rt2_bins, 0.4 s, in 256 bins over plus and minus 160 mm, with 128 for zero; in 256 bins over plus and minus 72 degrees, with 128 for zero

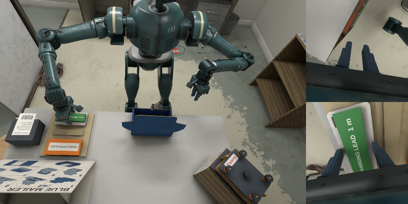R 418 -459 844, -1 -1 -100, 100 -8 -1, 63. L 348 215 915, 14 1 -99, -96 -26 -13, 24. Base. Camera 847 -142 1687, -51 13 -85, 8 99 10

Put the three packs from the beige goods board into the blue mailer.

0 128 128 128 128 128 128 54 128 128 128 128 128 128 200 128 128 128
